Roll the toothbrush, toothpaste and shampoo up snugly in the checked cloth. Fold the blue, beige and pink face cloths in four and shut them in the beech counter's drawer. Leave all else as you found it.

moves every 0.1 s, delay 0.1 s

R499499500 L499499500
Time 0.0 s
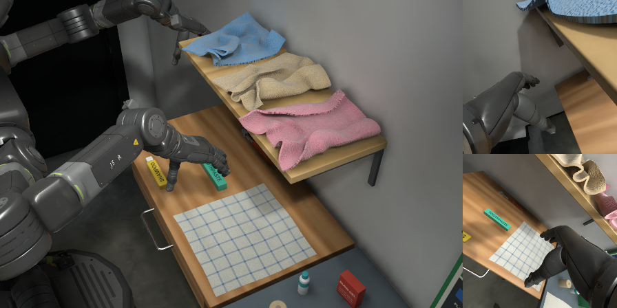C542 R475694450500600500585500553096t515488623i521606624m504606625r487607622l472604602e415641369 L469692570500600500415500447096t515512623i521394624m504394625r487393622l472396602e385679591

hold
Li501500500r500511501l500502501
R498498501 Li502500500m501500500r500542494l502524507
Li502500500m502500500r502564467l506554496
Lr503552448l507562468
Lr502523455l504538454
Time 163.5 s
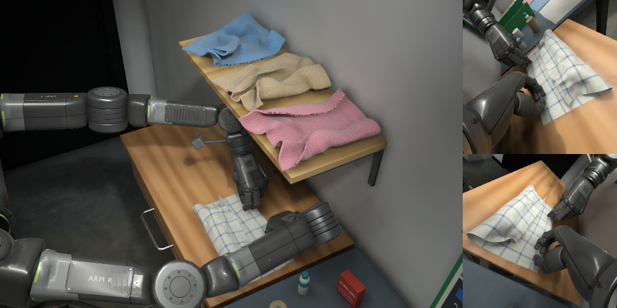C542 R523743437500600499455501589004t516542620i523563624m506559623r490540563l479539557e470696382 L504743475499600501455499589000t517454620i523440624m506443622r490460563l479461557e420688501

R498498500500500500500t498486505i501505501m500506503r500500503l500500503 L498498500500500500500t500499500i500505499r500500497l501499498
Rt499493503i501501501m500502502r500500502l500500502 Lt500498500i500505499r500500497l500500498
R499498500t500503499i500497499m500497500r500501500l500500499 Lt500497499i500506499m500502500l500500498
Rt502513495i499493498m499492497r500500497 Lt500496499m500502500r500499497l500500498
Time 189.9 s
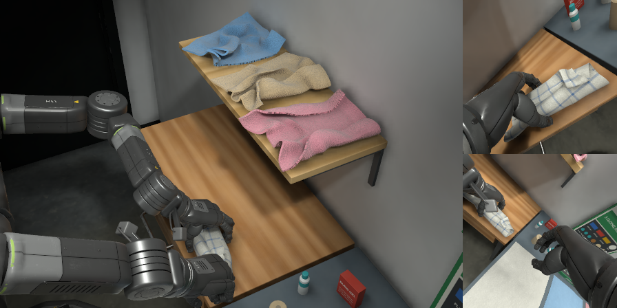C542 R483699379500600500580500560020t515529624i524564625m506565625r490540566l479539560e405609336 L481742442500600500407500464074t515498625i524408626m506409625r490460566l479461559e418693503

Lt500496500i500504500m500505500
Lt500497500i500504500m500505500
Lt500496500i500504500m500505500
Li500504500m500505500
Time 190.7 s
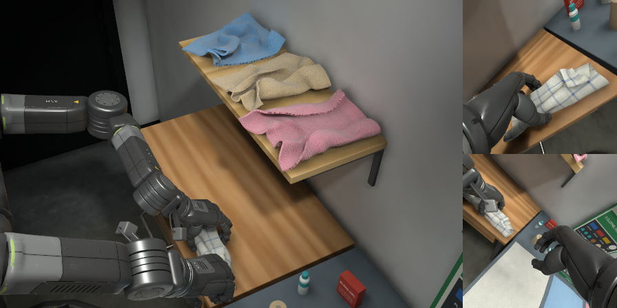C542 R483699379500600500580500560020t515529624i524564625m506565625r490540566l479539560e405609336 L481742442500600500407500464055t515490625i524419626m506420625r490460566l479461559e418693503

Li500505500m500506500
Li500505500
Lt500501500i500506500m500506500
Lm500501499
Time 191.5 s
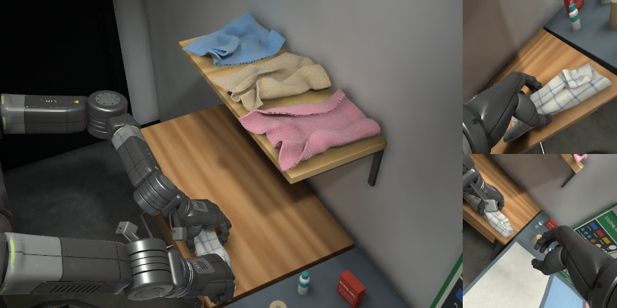C542 R483699379500600500580500560020t515529624i524564625m506565625r490540566l479539560e405609336 L481742442500600500407500464055t515494624i524426626m506424625r490460566l479461559e418693503

hold
hold
Lt500494501i500502500m500501500
Lt501489500i499504499m500503499r500500499l500500499
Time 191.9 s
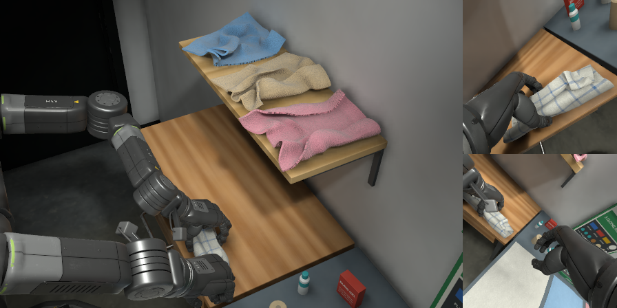C542 R483699379500600500580500560020t515529624i524564625m506565625r490540566l479539560e405609336 L481742442500600500407500464056t515497624i524429626m506423625r490460566l479461559e418693503

Lt501485500i499506498m500505499r500500497l500500497
Lt501484500i499508498l501500497
Lm500504499r500500497
Lr500500497l501499498
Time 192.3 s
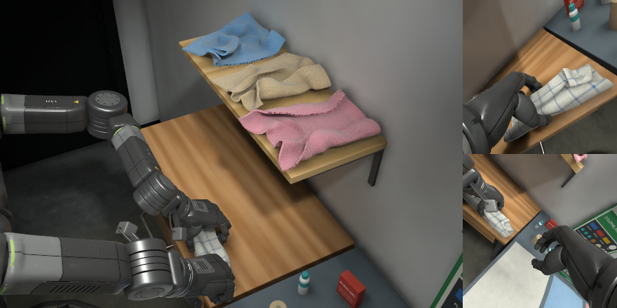C542 R483699379500600500580500560020t515529624i524564625m506565625r490540566l479539560e405609336 L481742442500600500407500464053t515494624i524427626m506426625r490460563l479461557e418693503

Ll500500498
Lr500500497l500500498
Lr500500497l500500498
L500499501l500499498
L502498502r499499497l500499498
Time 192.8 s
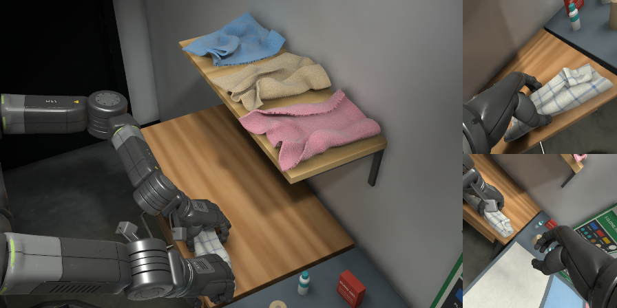C542 R483699379500600500580500560020t515529624i524564625m506565625r490540566l479539560e405609336 L481742442500600500407500464053t515494625i524427626m506426625r491460560l479461554e418693503

L504498503
L506498504500499500500l500499499
L509498505500498500500r500499499l500499499
L512497507500497500500
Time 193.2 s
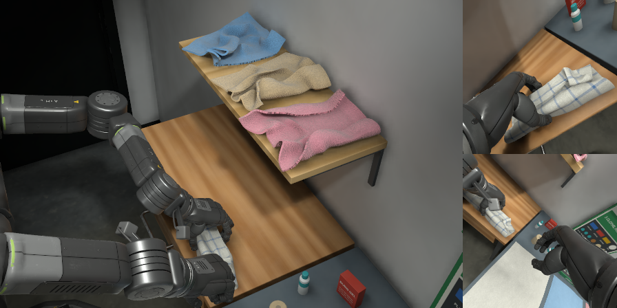C542 R483699379500600500580500560020t515529624i524564625m506565625r490540566l479539560e405609336 L483742443500600500407500463053t515494625i524427626m506426625r490459557l479460552e418693503

L514497507r500499499l500499499
L514498508500498499500r500499499
L514499508500497499500
L514499508r500499499
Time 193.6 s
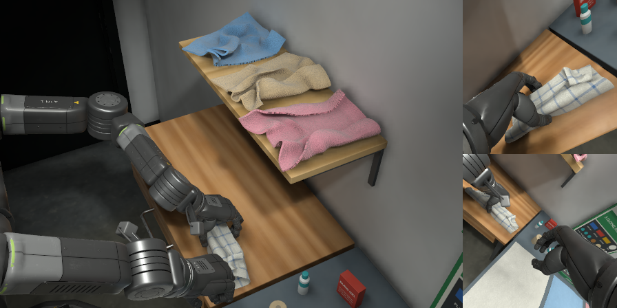C542 R483699379500600500580500560020t515529624i524564625m506565625r490540566l479539560e405609336 L489741446500600500408500460053t515494625i524427626m506426625r490458556l478458551e419692501

L513499507500498500500
L510498506500498500500
L508498505500498499500
L505499503
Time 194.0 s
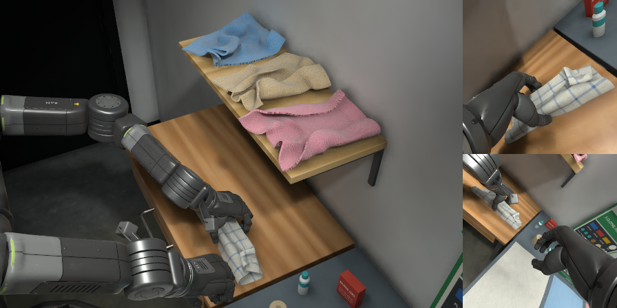C542 R483699379500600500580500560020t515529624i524564625m506565625r490540566l479539560e405609336 L495741449500600500410499457053t515494625i524427626m506426625r490457556l478458551e420692498

L502499502
hold
hold
Lt501486499m500503499
L499499501t501488500i499505499m500501500r500501502l500501501
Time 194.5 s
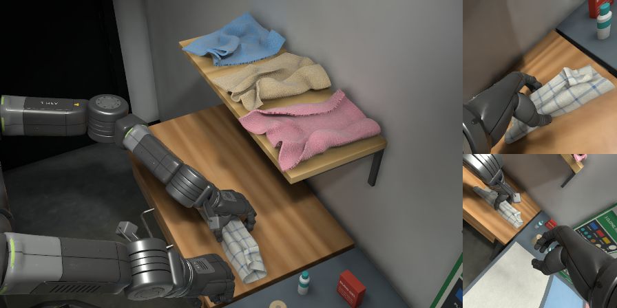C542 R483699379500600500580500560020t515529624i524564625m506565625r490540566l479539560e405609336 L497742450500600500410500456053t515494625i524427626m506426625r490457556l478458551e420692498

Lt501492500i499497500m500495501r500501504l501502505
Lt500495500i500491500m500492501r500502508l500501506
L499499500i500492500m500492501r500501505l501502507
Li500493499m500495500
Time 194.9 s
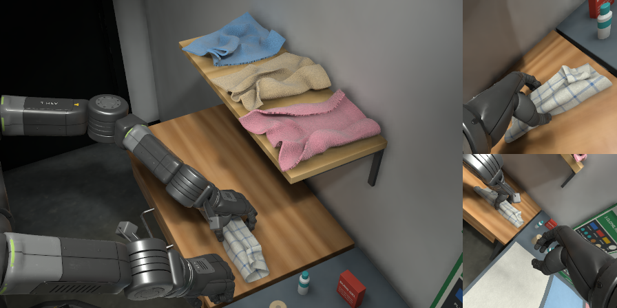C542 R483699379500600500580500560020t515529624i524564625m506565625r490540566l479539560e405609336 L497742450500600500410500456055t515490625i524420626m506420625r490459561l478460556e420692498

Lt500498500i500498500m500498500r500500502
Ll500500501
Li500501500r500500502l500500501
Lr500500502
Lt501499500
hold
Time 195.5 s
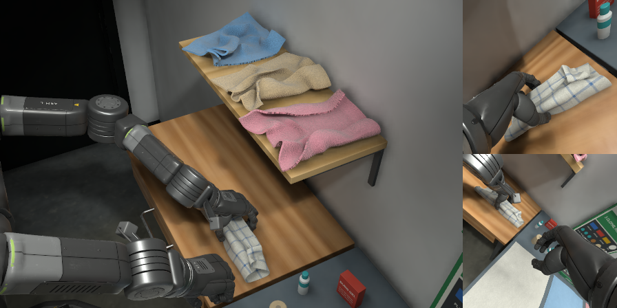C542 R483699379500600500580500560020t515529624i524564625m506565625r490540566l479539560e405609336 L497742450500600500410500456057t515489624i524417625m506417626r490459566l479461560e420692498

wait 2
L498498500
L497496499e501495499
L496495499
L495494499500500501500t500501500
L495494499
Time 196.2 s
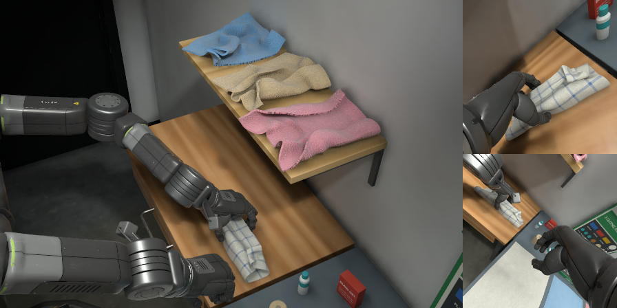C542 R483699379500600500580500560020t515529624i524564625m506565625r490540566l479539560e405609336 L496741450501600500410500456057t515488624i524417625m506417626r490459566l479461560e420691498

L497493499
L497493499500500501500
L496493499
L496494499499500502500
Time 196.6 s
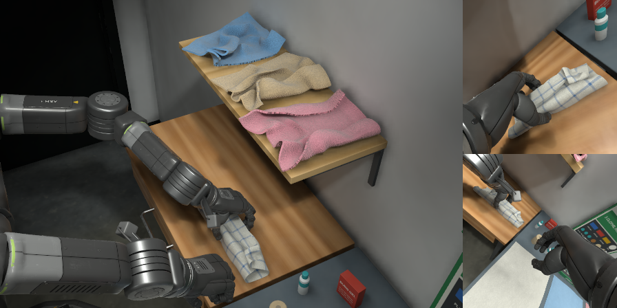C542 R483699379500600500580500560020t515529624i524564625m506565625r490540566l479539560e405609336 L495739449499600500410499456057t515489624i524417625m506417626r490459566l479461560e420690498

L496494499498500502500
L497494499498500503500
L496494499499500503500
L495495499499500503500e502494498
